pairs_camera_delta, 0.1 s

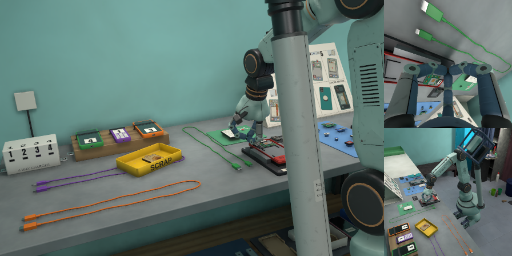R 165 34 1081, -7 82 57, -40 -54 74, 6, tips 0 -11 132, 10 5 132, -10 6 132. Base. Camera 440, -6 -95 -32

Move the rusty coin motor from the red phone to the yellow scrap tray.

position x=-40 y=-3 z=-4 rotation rx=+6.8 ry=-4.5 rz=+4.2 grip=-6 thumb thumb_x=+0 thumb_y=+3 thumb_z=-2 index index_x=-3 index_y=-2 index_z=-2 middle middle_x=+3 middle_y=-2 middle_z=-2
